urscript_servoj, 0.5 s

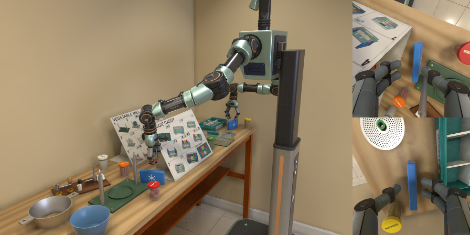R joints -10 29 102 28 -88 17, 380 -378 954, 4 -1 -100, 98 -19 4, 38, tips 0 -28 146, 12 27 146, -12 27 147. L joints -9 63 62 86 -72 -101, 349 624 998, 9 -24 -97, -34 90 -26, 37, tips 0 28 146, 12 -26 146, -12 -26 146. Torso joints 942. Base. Camera -433 1575 1520, 55 -80 -26, -83 -56 -3
servoj([-0.1660, 0.5092, 1.7747, 0.4881, -1.5427, 0.2889]) # right
rq_move(179) # right
set_thumb([0.000, -0.028, 0.146]) # right
set_index([0.012, 0.027, 0.146]) # right
set_middle([-0.012, 0.027, 0.147]) # right
servoj([-0.1564, 1.1045, 1.0839, 1.4954, -1.2560, -1.7613]) # left
rq_move(180) # left
set_thumb([0.000, 0.028, 0.146]) # left
set_index([0.012, -0.026, 0.146]) # left
set_middle([-0.012, -0.026, 0.146]) # left
set_torso([0.942])
set_base([0.000, 0.000, 0.0000])

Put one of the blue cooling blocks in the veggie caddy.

servoj([-0.1452, 0.4612, 1.6998, 0.4442, -1.5000, 0.2491]) # right
rq_move(205) # right
set_thumb([0.000, -0.023, 0.145]) # right
set_index([0.012, 0.023, 0.146]) # right
set_middle([-0.012, 0.024, 0.147]) # right
servoj([-0.1572, 1.1051, 1.0848, 1.4959, -1.2556, -1.7609]) # left
set_thumb([0.000, 0.028, 0.145]) # left
set_index([0.012, -0.027, 0.146]) # left
set_middle([-0.012, -0.027, 0.146]) # left
set_base([0.000, 0.000, 0.0001])
